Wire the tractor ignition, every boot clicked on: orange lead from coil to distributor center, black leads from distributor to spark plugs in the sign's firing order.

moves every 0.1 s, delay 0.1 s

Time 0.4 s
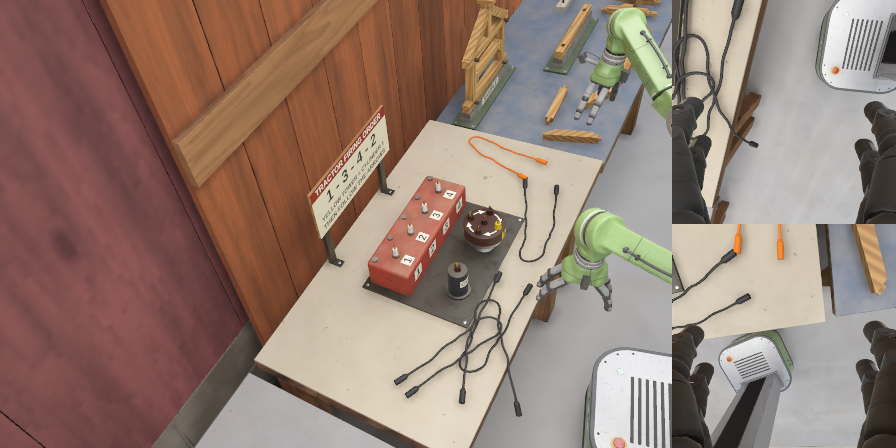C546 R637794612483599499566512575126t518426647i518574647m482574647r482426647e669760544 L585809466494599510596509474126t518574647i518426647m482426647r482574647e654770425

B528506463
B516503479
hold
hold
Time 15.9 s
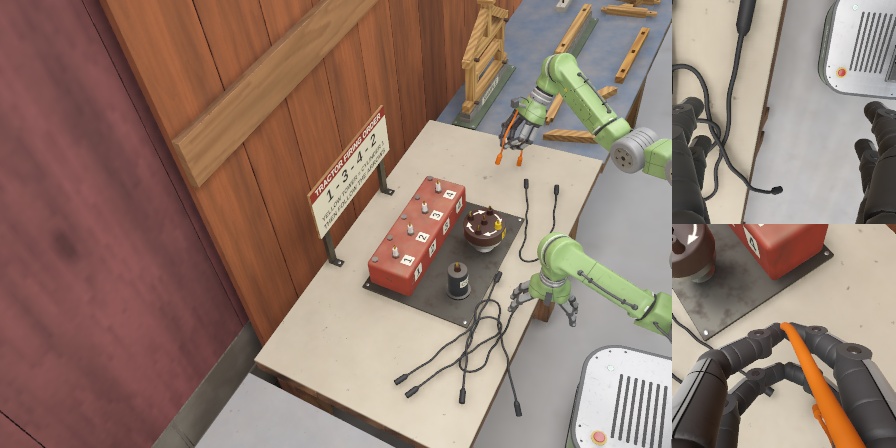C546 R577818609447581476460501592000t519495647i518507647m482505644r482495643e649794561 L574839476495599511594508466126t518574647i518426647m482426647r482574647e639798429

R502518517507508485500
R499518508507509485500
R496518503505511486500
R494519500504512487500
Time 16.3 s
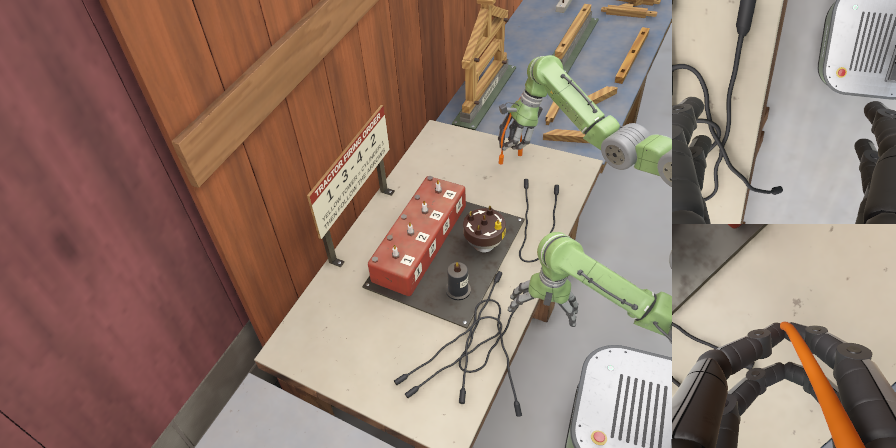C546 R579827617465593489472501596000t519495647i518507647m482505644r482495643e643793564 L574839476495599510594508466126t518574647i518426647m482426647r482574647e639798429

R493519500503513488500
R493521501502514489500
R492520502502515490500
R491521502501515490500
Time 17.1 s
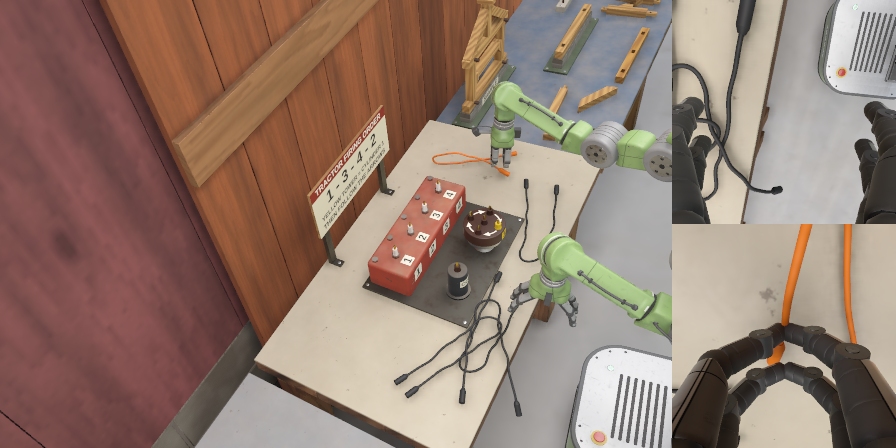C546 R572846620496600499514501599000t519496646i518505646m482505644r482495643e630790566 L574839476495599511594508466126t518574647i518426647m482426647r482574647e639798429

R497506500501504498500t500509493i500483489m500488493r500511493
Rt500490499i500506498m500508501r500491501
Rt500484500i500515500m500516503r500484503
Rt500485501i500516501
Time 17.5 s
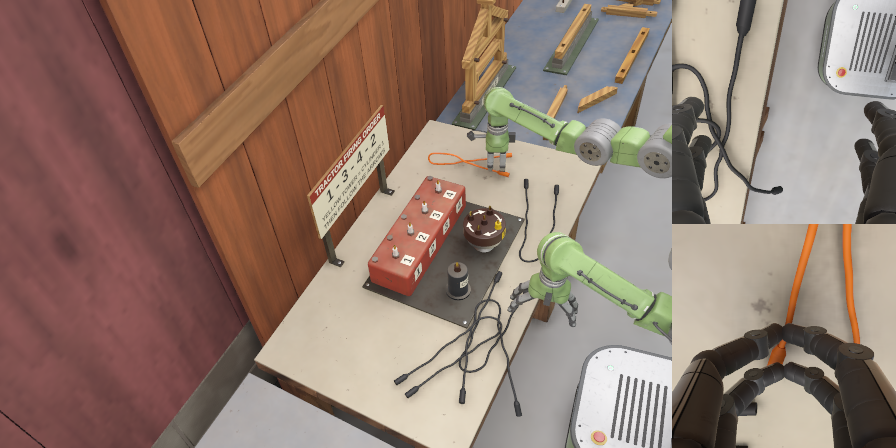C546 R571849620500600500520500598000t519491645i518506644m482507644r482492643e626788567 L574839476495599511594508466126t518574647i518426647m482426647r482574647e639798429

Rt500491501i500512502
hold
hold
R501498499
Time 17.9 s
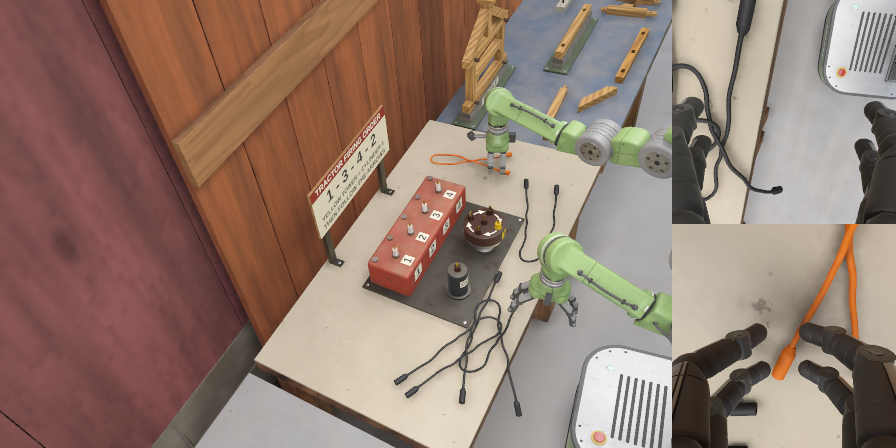C546 R570849620500600500520500598026t519479646i518521646m482520647r482480646e626788567 L574839476495599511594508466126t518574647i518426647m482426647r482574647e639798429

R501497499
R501494499500504500500
R501491499500512500500
R501488499500517500500
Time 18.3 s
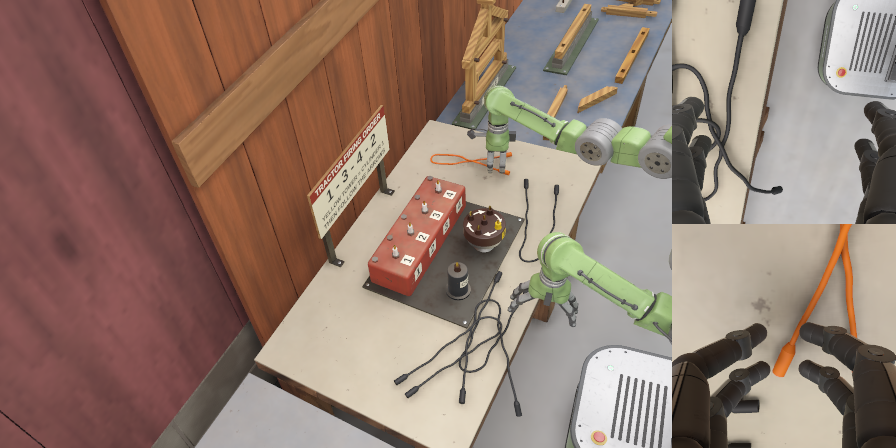C546 R571847620500600500525500597026t519479646i518521646m482521647r482479646e626788567 L574839476495599511594508466126t518574647i518426647m482426647r482574647e639798429

R500486499500518500500
R500487499500518500500
R501490499500518500500
R501494499500514500500
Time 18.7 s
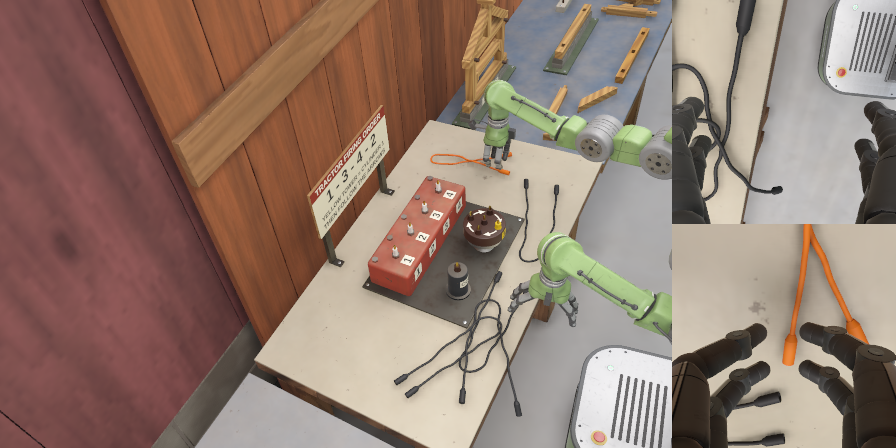C546 R570842620500600500551500586026t519479646i518521646m482521647r482479646e626785567 L574839476495599511594508466126t518574647i518426647m482426647r482574647e639798429

R501497499
hold
R501499499500500500500
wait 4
R500498498
hold
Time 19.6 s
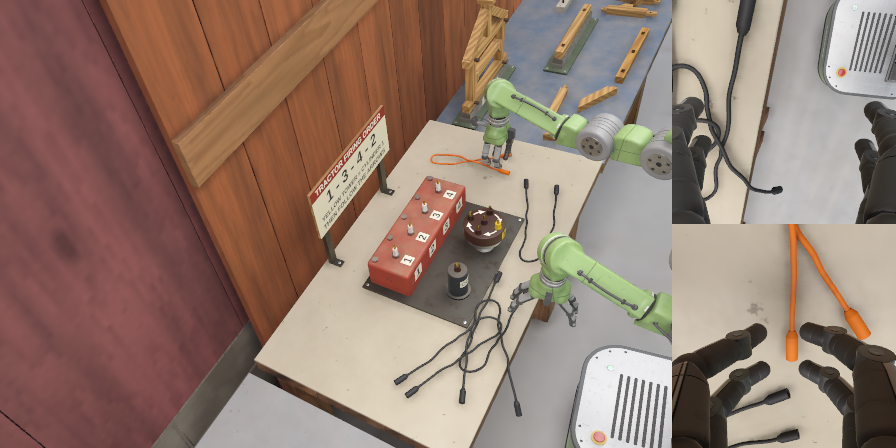C546 R571841620500600500558500581026t519479646i518521646m482521647r482479646e626784567 L574839476495599511594508466126t518574647i518426647m482426647r482574647e639798429

hold
hold
R501511505500501500500
R501523509
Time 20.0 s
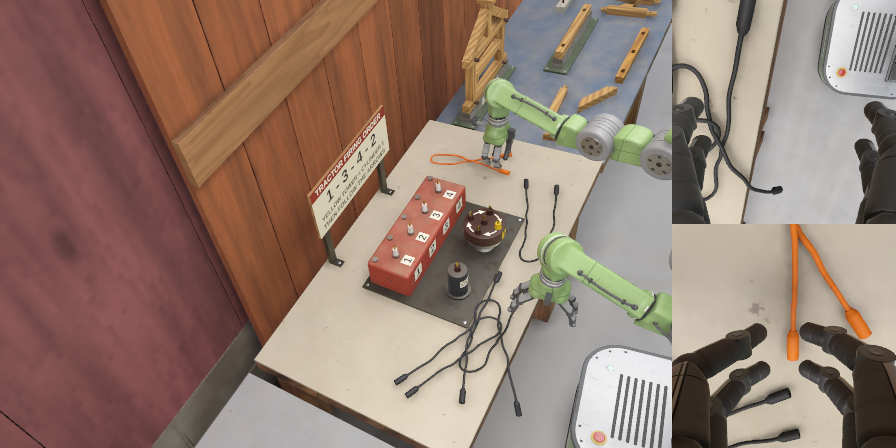C546 R570841620500600500558500581026t519479646i518521646m482521647r482479646e626784567 L574839476495599511594508466126t518574647i518426647m482426647r482574647e639798429

R502526507500501500500
R502522502
R501515500
R501508499
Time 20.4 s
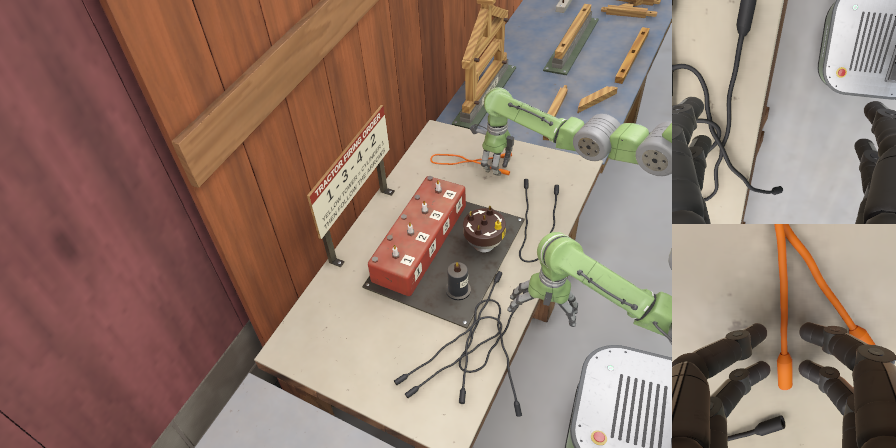C546 R571852623500600499559500580026t519479646i518521646m482521647r482479646e626786569 L574839476495599510594508466126t518574647i518426647m482426647r482574647e639798429

hold
hold
hold
Rt500504500i500496500m500495500r500504500
hold
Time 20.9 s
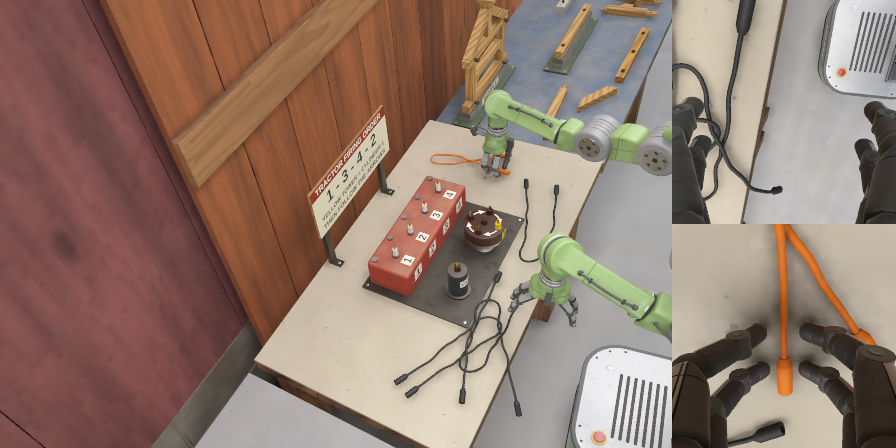C546 R571853623500600500559500581026t519479646i518521646m482520646r482479646e626786569 L574839476495599511594508466126t518574647i518426647m482426647r482574647e639798429

Rt500504500i500495500r500505500
Rt500504500i500495500m500495500r500505500
Rt500504500i500496500m500495500
Rt500504500i500495500r500505500
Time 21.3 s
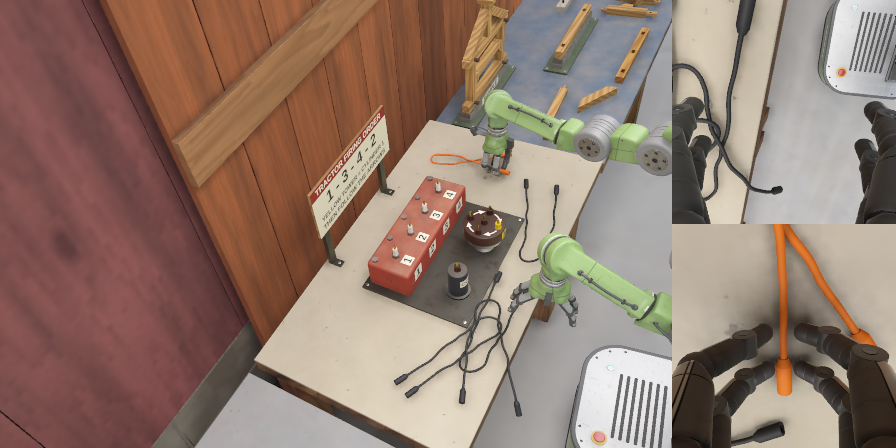C546 R571853623500600500559500581015t519485646i518515646m482515646r482485646e626786569 L574839476495599511594508466126t518574647i518426647m482426647r482574647e639798429

Rt500504500i500495500m500495500r500505500
Rt500504500i500495500m500501500r500499500
Rt500504500i500495500m500500499r500499500
Rt500504500i500495500m500500499
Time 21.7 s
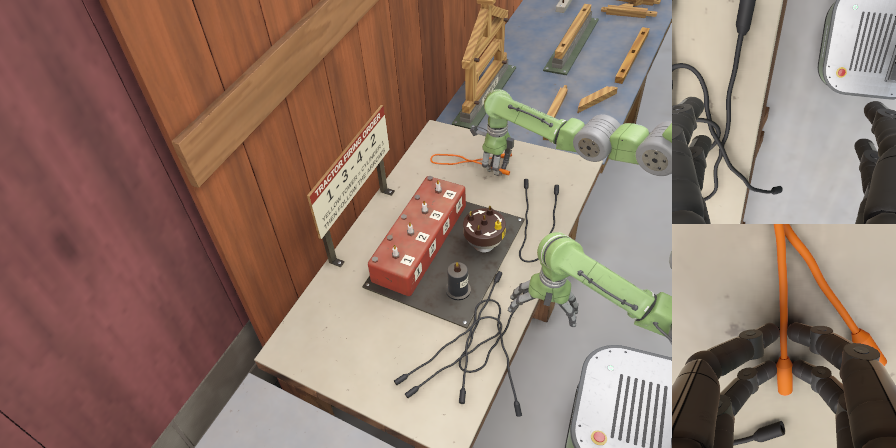C546 R571853623500600500559500581005t519489646i518510647m482514647r482486647e626786569 L574839476495599511594508466126t518574647i518426647m482426647r482574647e639798429

Rt500505500i500495500
Rt500505500i500494500
Rt500502499i500497499r500502499
Rt500507497i500490496m500492498r500509497
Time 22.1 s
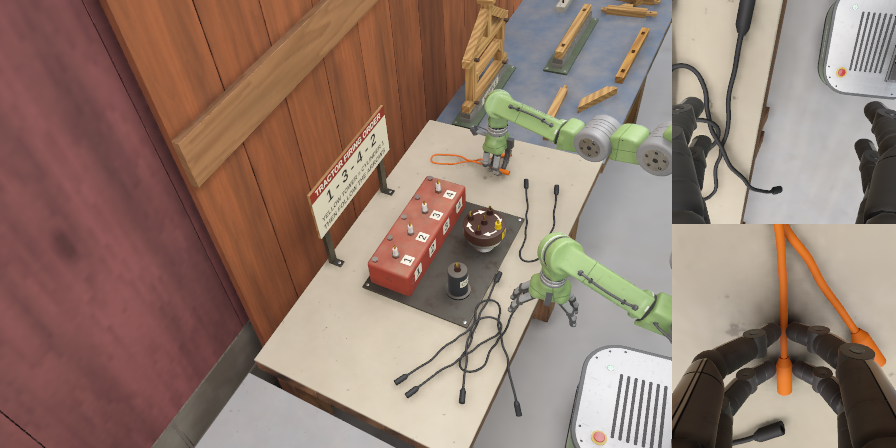C546 R571853623500600500559500581003t519491648i518510648m482514646r482485647e626786569 L574839476495599511594508466126t518574647i518426647m482426647r482574647e639798429

Rt500512494i500483492m500486495r500515494
Rt500514493i500480490m500483493r500518493
hold
hold
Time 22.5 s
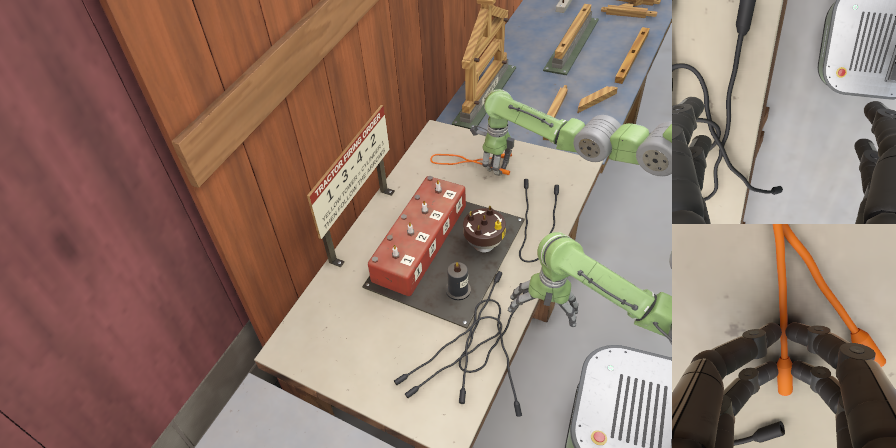C546 R571853623500600500559500580003t519491647i518509647m482513646r482488646e626786569 L574839476495599511594508466126t518574647i518426647m482426647r482574647e639798429

hold
R499489497500498502500t500521489i500470483m500474487r500526487
R496477496499497506500t500530482i500459472m500463476r500537476
R494468495499494511500t500530481i500459470m500462475r500538475
R493467492498492515500
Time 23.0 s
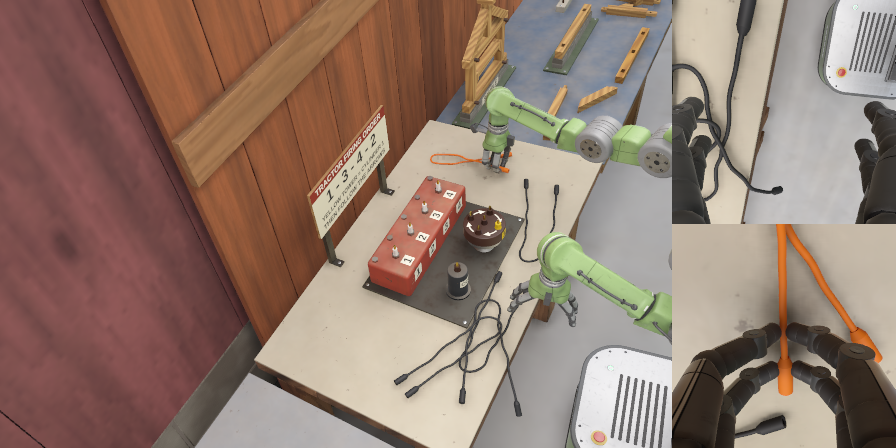C546 R570848622496600500557502582002t519491647i518509647m482512646r482489646e627786568 L574839476495599510594508466126t518574647i518426647m482426647r482574647e639798429

R493470491498491516500i500458470
R493474491499491517500
R493476490499492517500
R493476488499492517500
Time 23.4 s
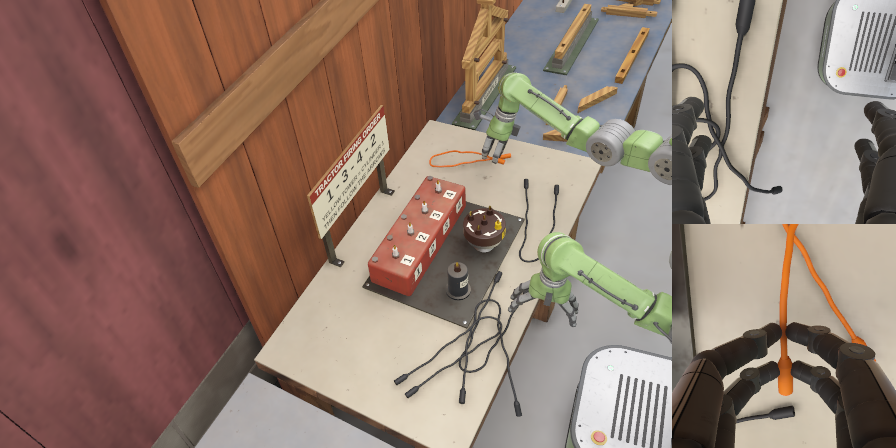C546 R566835619472596497544515588002t519491647i518509647m482512646r482489646e634789565 L574839476495599511594508466126t518574647i518426647m482426647r482574647e639798429

R493476485500493518500e515513492
R493475482501493518500e515515489 Le499501501
R494475479502493518500
R494475477503494518500
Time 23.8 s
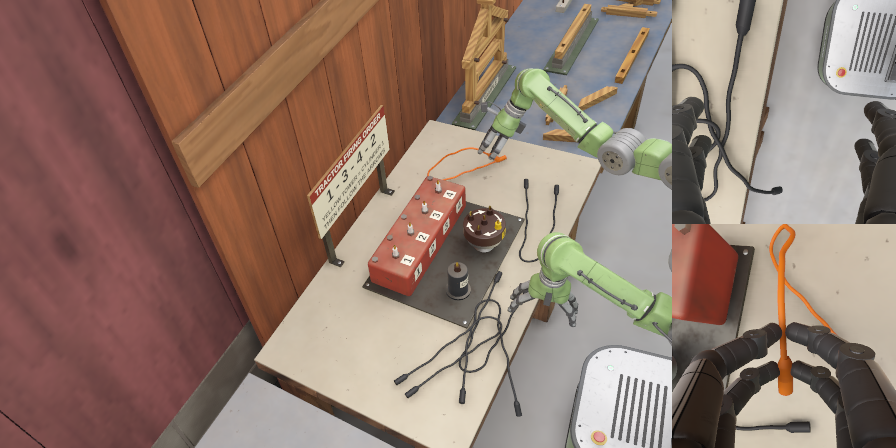C546 R561825613449586494529524593002t519491647i518509647m482512646r482489646e641794560 L574839476495599510594508466126t518574647i518426647m482426647r482574647e639799429

R495477473504495518500
R495478469505495518500
R498481465506494517500
R500482462507494517500
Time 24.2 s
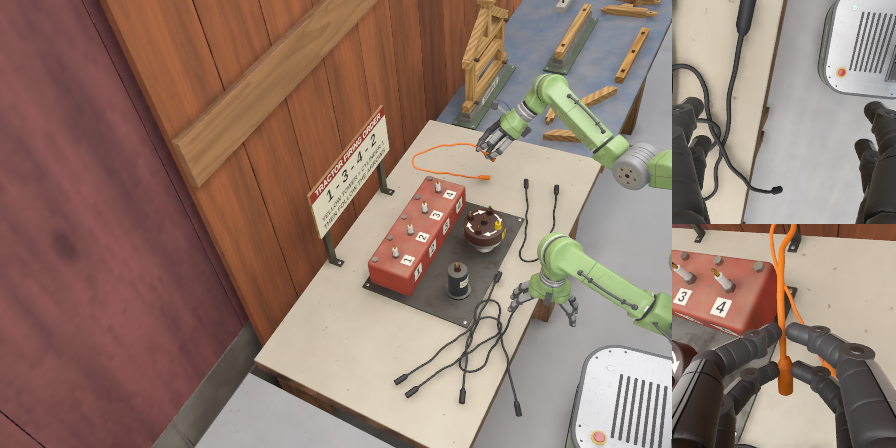C546 R558814602428569495515522596002t519491647i518509647m482512646r482489646e649801551 L574839476495599510594508466126t518574647i518426647m482426647r482574647e639799429

R502485460507493517500
R504489459506491516500
R506493461505489515500
R507496463503488515500
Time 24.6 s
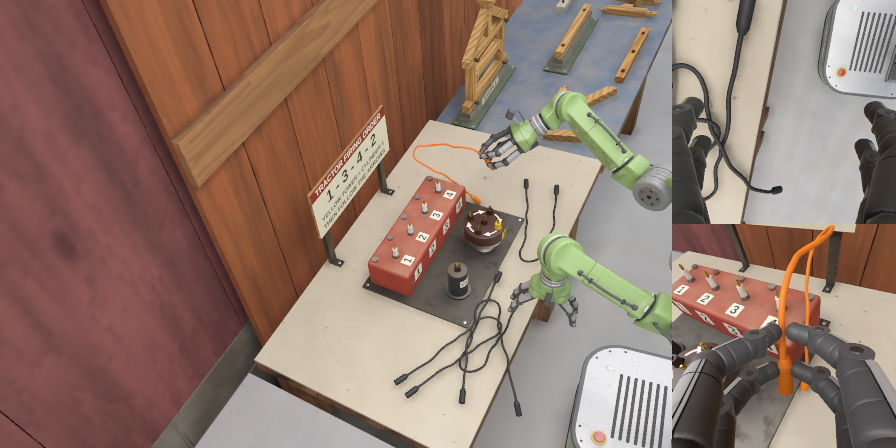C546 R557807584414550493500512599002t519491647i518509647m482512646r482489646e659808537 L574839476495599511594508466126t518574647i518426647m482426647r482574647e638799429

R506498467501487515500
R506500470500486514500
R506501473500485513500
R505502476499485513500
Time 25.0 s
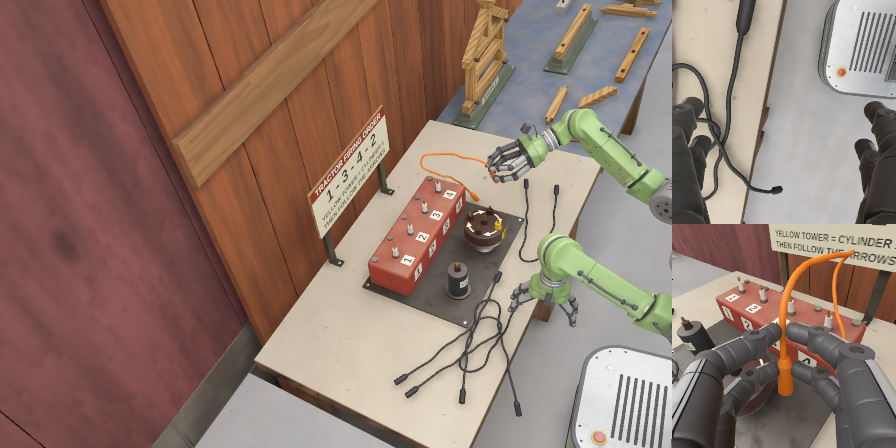C546 R559805569408531478479506598002t519491647i518509647m482512646r482489646e666812529 L574839476495599511594508466126t518574647i518426647m482426647r482574647e638799429

R503503480497485513500
R502504482496485512500
R501504484496486512500
R498503484496487511500
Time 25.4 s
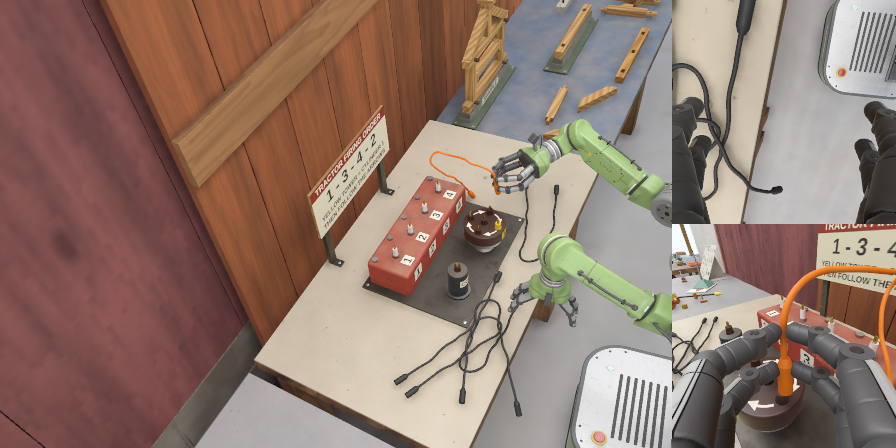C546 R560806559411513457457502590002t519491647i518509647m482512646r482489646e666814529 L574839476495599511594508466126t518574647i518426647m482426647r482574647e638799429

R489503482498491507500
R481503480499496504500
R479502481
R482501485500499500500
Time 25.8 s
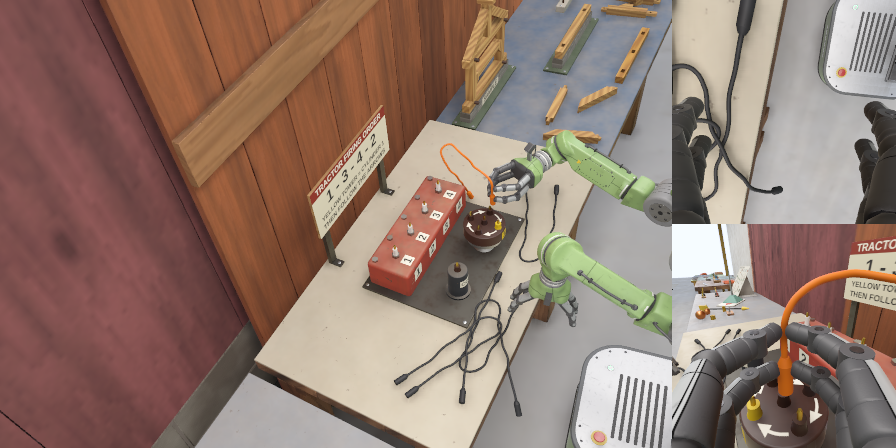C546 R555808551416501445445500584002t519491647i518509647m482512646r482489646e663815532 L574839476495599511594508466126t518574647i518426647m482426647r482574647e638799429

R490500491
hold
hold
hold
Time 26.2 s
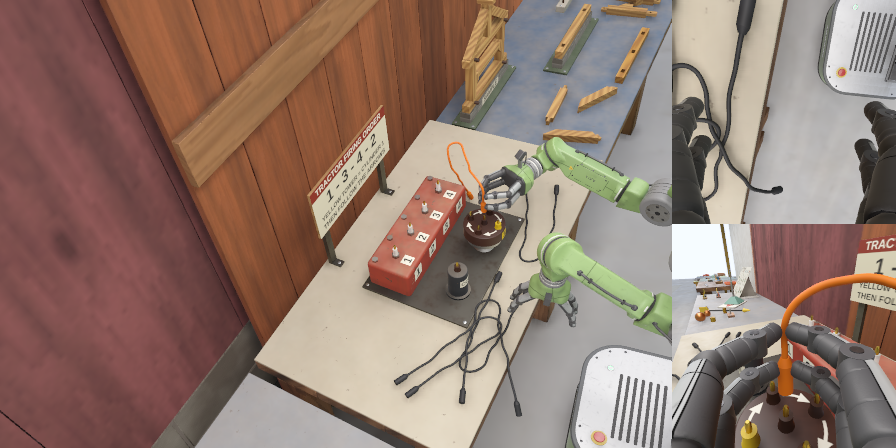C546 R550808547417501445445500583002t519491647i518509647m482512646r482489646e661815533 L574839476495599511594508466126t518574647i518426647m482426647r482574647e638799429

hold
hold
R500503499e501494499
R501506500
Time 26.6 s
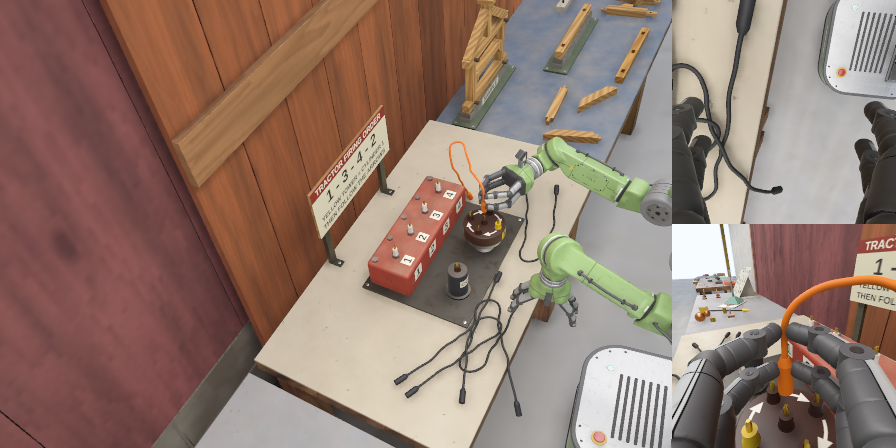C546 R550808547417501445445500583002t519491647i518509647m482512646r482489646e661815533 L574839476495599511594508466126t518574647i518426647m482426647r482574647e638799429

R501507500
R501507500
R501507499
R501507499
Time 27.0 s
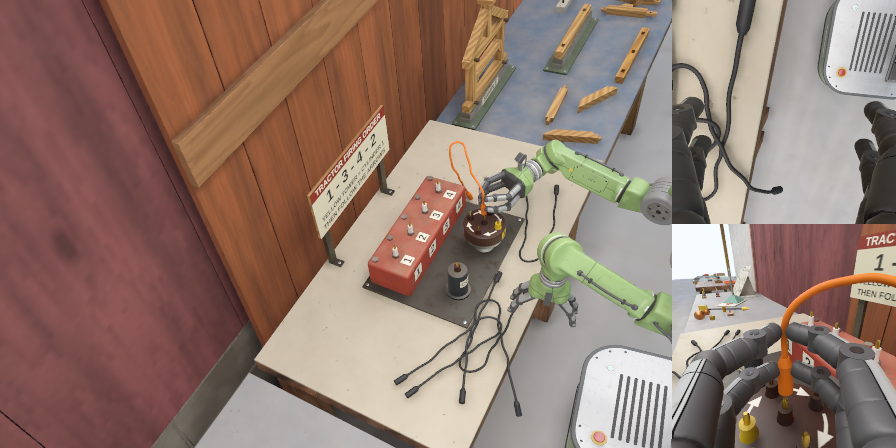C546 R550811547417501445445500583002t519491647i518509647m482512646r482489646e661814533 L574839476495599511594508466126t518574647i518426647m482426647r482574647e639798429

R501507499
R501507499
R501508499
R501509500
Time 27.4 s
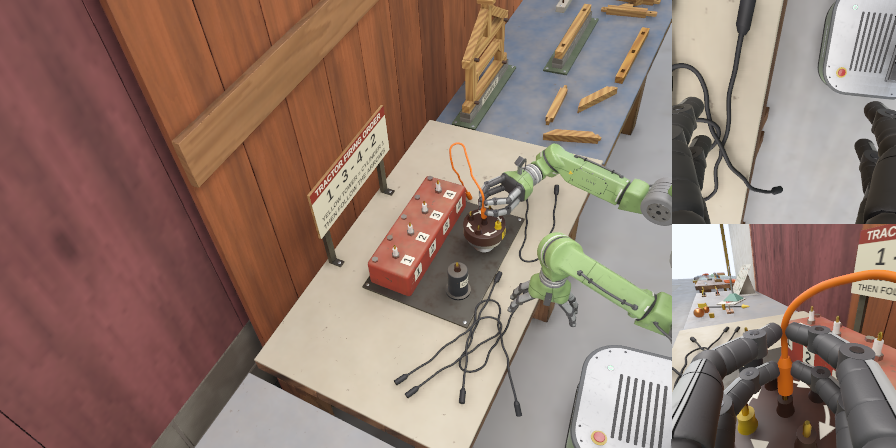C546 R550814547417501445445500583002t519491647i518509647m482512646r482489646e661814533 L574839476495599511594508466126t518574647i518426647m482426647r482574647e639798429

R501510500
R501512499
R500513499
R500516499500500499500
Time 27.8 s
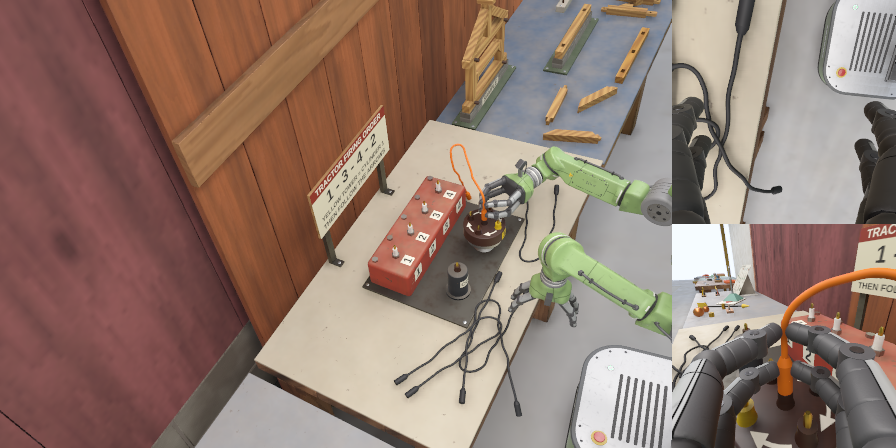C546 R550816547417499445445499583002t519492647i518509647m482512646r482489646e661815533 L574838476495599511594508466126t518574647i518426647m482426647r482574647e639798429

R499516499
hold
R499510498
R499505498
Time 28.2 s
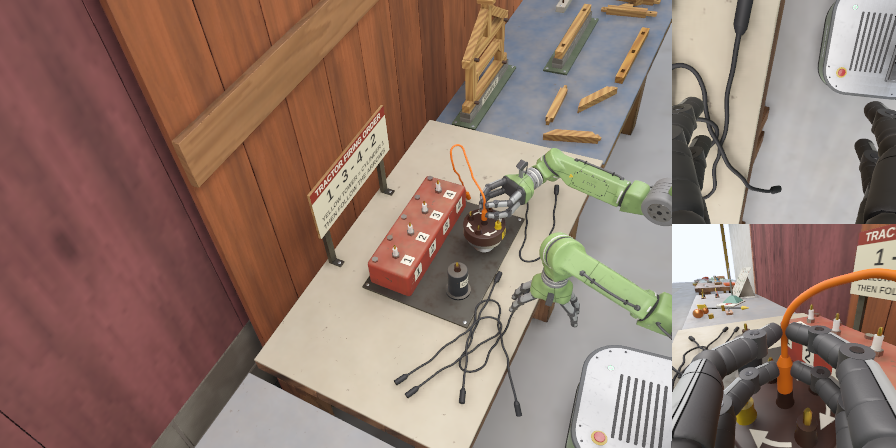C546 R551817548417498445445499583002t519492647i518509647m482512645r482489646e661815533 L574838476495599511594508466126t518574647i518426647m482426647r482574647e639798429

R499501498
R499498498
R499497499
hold
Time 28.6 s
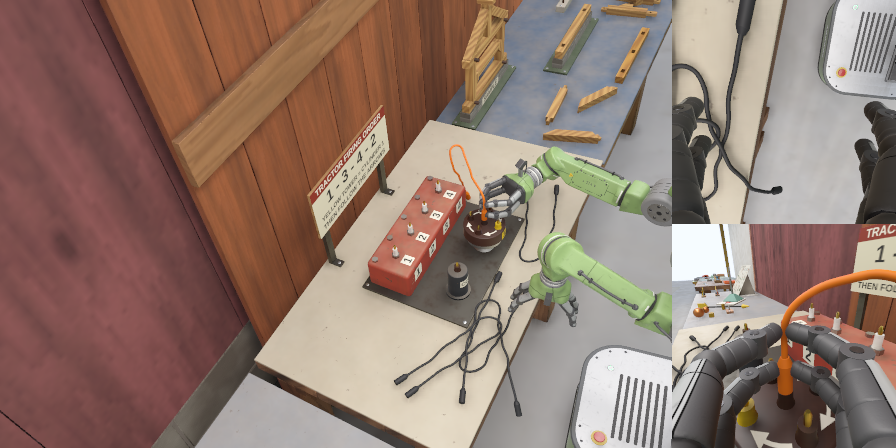C546 R550816548417500445445500583002t519492647i518509647m482512646r482489646e662815532 L574839476495599511594508466126t518574647i518426647m482426647r482574647e639798429

R500498499
hold
R500499499t500529482i500459471m500463476r500537476
R500501499t500521488i500469480m500472484r500528484
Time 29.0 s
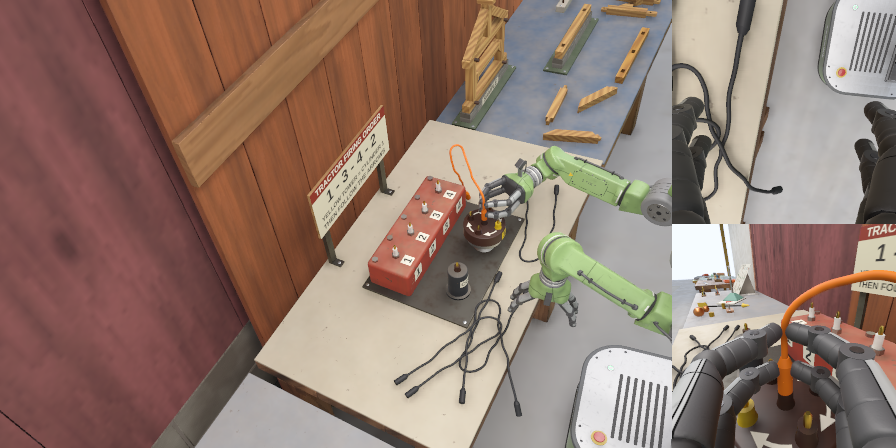C546 R550816547417500445445500583002t519492647i518509647m482512646r482489646e661815532 L574839476495599511594508466126t518574647i518426647m482426647r482574647e639798429

R500502499t500503496i500491494m500491496r500509496
R500503499t500491500i500508499m500506501r500494501
Rt500489500i500511500m500508501r500492501
Rt500488501i500512500m500508501r500492500 L500500500
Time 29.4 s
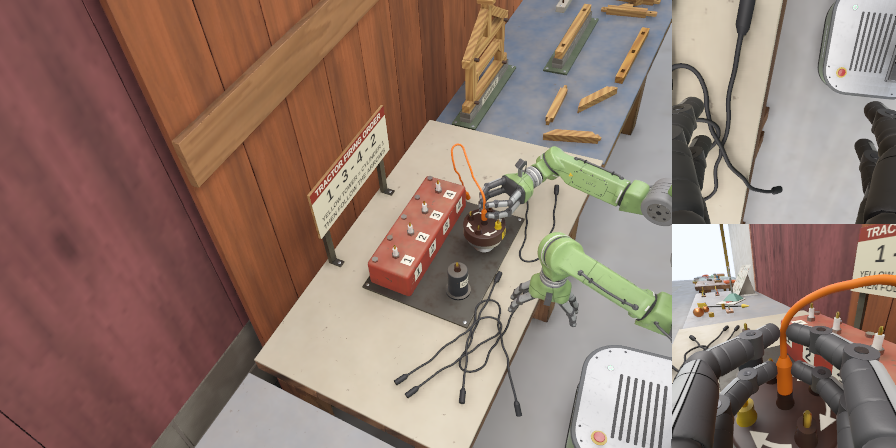C546 R550817548417500445445500583008t519487646i518512646m482514646r482486646e661815533 L574838476495599511594508466126t518574647i518426647m482426647r482574647e639798429

R501499499t500495500i500509500r500495500
R503498500i500502500m500501500r500498500
R505496502t500501500
R508495505r500501500
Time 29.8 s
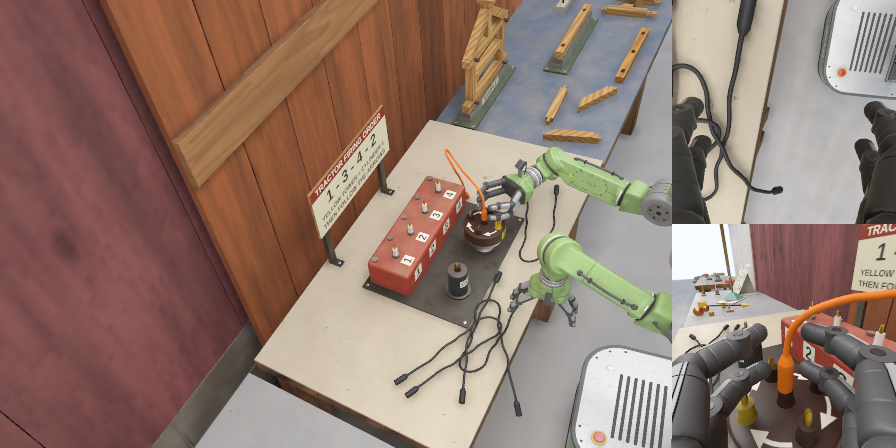C546 R551817548417500445445500583026t519479646i518521646m482520647r482480646e662815532 L574839476495599511594508466126t518574647i518426647m482426647r482574647e639798429

R511495507t500499500i500500501m500501500r500499500
R518496512t500499500
R524497517r500499500
R525501525500502499500
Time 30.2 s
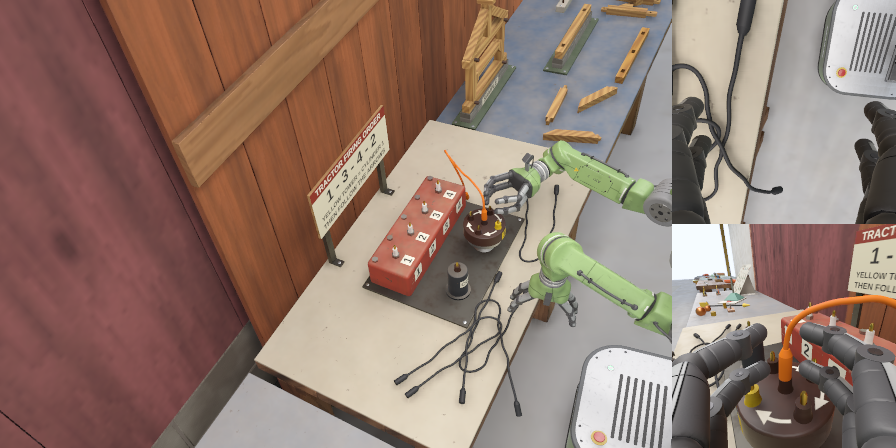C546 R557815552417500445445500583026t519479646i518521647m482521647r482479647e663815532 L574839476495599511594508466126t518574647i518426647m482426647r482574647e639798429

R522507532501504499500i500500499
R508515536504505498500
R493522539506506495500
R487525541509506493500
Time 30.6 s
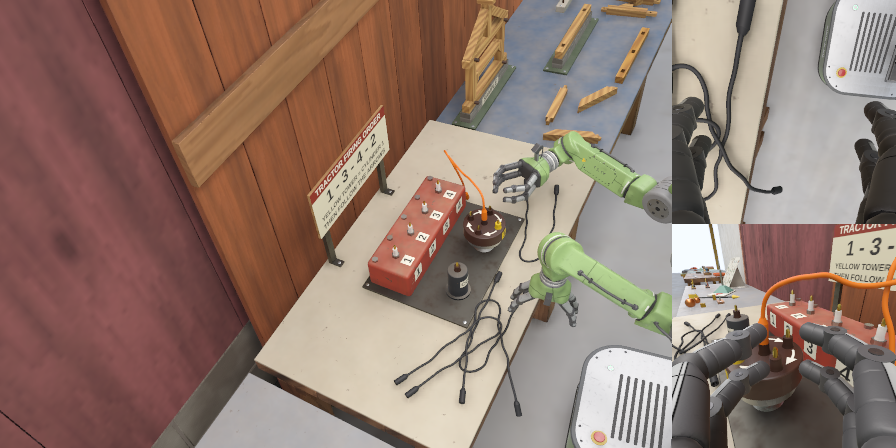C546 R563820566413505450450498587026t519479646i518521646m482521647r482479647e664815534 L574838476495599511594508466126t518574647i518426647m482426647r482574647e639798429

R487525541512505492500
R490523542514504491500
R493521542513503490500
R495519538510503490500
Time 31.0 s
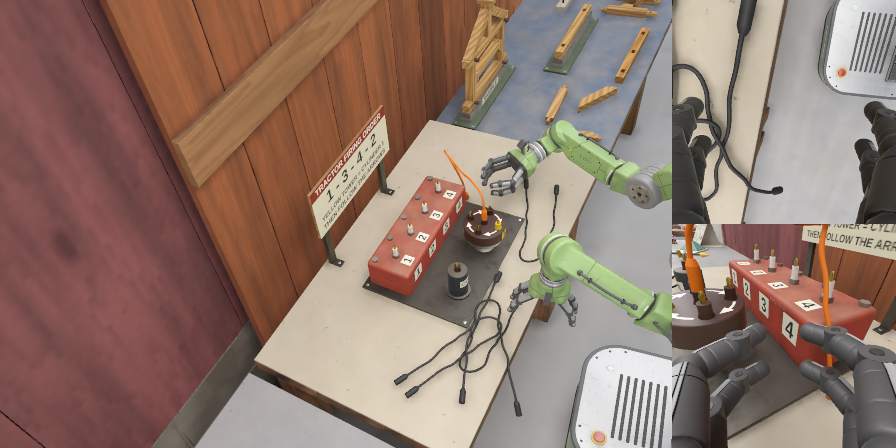C546 R558831585412523458455489588026t519479646i518521646m482521647r482479647e657813546 L574839476495599511594508466126t518574647i518426647m482426647r482574647e639798429

R496516532507502492500
R493514521504501494500
R490511510502500495500
R493506503
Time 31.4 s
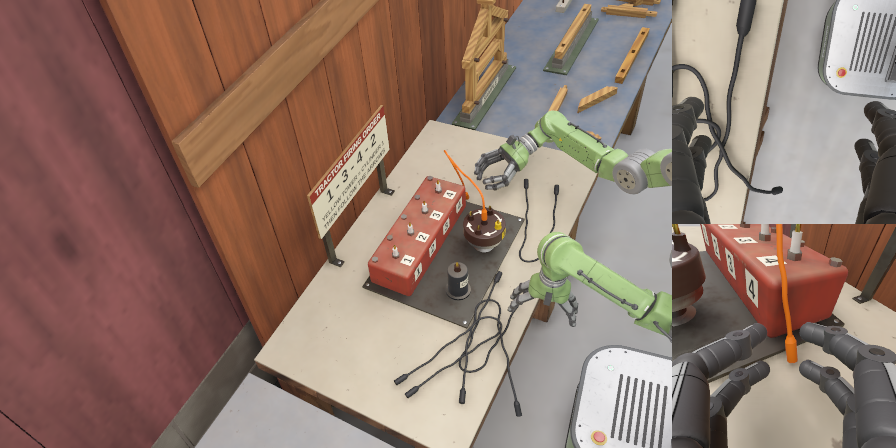C546 R556839598415536461455487588026t519479646i518521646m482521647r482479647e651809556 L574839476495599511594508466126t518574647i518426647m482426647r482574647e639798429

hold
hold
hold
R493503499500494500500
